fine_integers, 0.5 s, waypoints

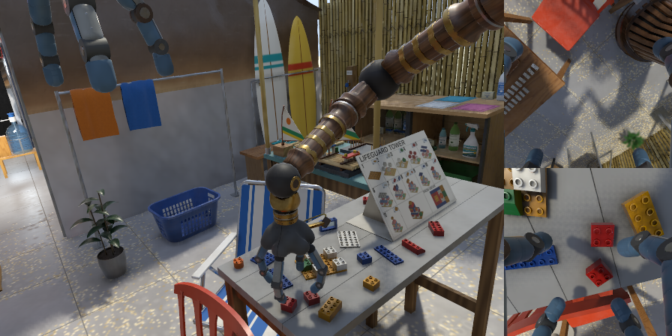R 481 70 63, -1 0 -100, -42 91 0, 110, tips 0 -71 179, 61 0 179, 0 59 179, -58 0 179. L 368 480 633, 0 0 -100, 0 -100 0, 195, tips 0 110 179, 110 0 179, 0 -110 179, -110 0 179. Base. Camera -65 572 642, 75 -57 -33, -63 -77 -10
48148,6999,6303,6721,-30627,51,11039,0,-7052,17932,6063,6,17920,-42,5947,17916,-5839,0,17902,36801,47955,63299,31398,-20,30,19540,0,10978,17882,10985,0,17878,0,-10986,17877,-10985,-1,17878,0,0,0

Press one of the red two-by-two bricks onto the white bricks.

47080,9355,5823,5292,-30925,10,6619,0,-4653,17937,3649,6,17926,-42,3539,17923,-3492,0,17907,36806,48004,63272,31407,-19,44,19540,0,10979,17881,10986,0,17877,0,-10986,17877,-10987,-1,17877,18,0,2
